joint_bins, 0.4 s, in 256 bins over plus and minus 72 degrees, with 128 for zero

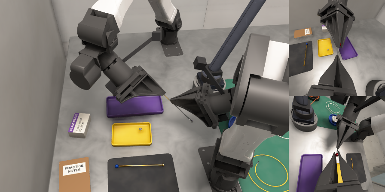R joints 52 37 73 75 42 37, 177 88 122, -62 40 -67, -4 84 54, 9. L joints 119 -19 151 59 145 -86, 143 109 103, 77 -30 -56, -44 -88 -14, 2. Camera 303 583 635, -11 -68 -72, -99 16 0

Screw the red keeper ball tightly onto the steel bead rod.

125 118 149 121 128 204 18 128 128 128 128 128 128 0
